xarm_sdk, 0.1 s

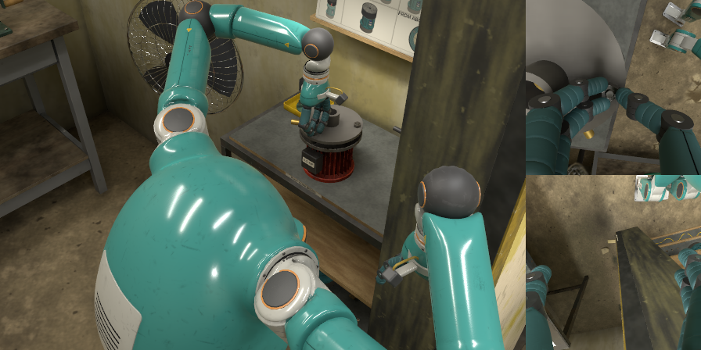R 181 -344 301, 0 0 -100, 0 100 0, 126, tips 0 -75 146, 12 74 147, -12 74 147. L 408 240 177, -1 1 -100, -94 -35 1, 6, tips 0 11 145, 12 -14 146, -12 -10 147. Base. Camera -272 -660 1024, 38 64 -66, 85 -53 -3
right.set_servo_cartesian([181.4, -344.2, 300.9, 180.0, 0.1, -180.0])
right.set_gripper_position(850)
right.move_thumb(0.0, -74.9, 145.6)
right.move_index(11.5, 73.6, 146.7)
right.move_middle(-11.5, 73.6, 146.7)
left.set_servo_cartesian([408.0, 240.3, 176.7, 179.5, 0.6, -69.6])
left.set_gripper_position(39)
left.move_thumb(0.0, 10.9, 145.3)
left.move_index(11.5, -13.6, 146.0)
left.move_middle(-11.5, -10.3, 146.9)
base.move(0.0, 0.0, 0.0)

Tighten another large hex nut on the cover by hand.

right.set_servo_cartesian([181.9, -344.1, 301.0, 180.0, 0.1, -180.0])
left.set_servo_cartesian([408.4, 241.2, 175.7, 179.2, 0.1, -96.9])
left.set_gripper_position(0)
left.move_thumb(0.0, 2.5, 141.9)
left.move_index(11.5, -9.3, 144.7)
left.move_middle(-11.5, -2.5, 144.0)
base.move(-0.2, -0.2, 0.0)
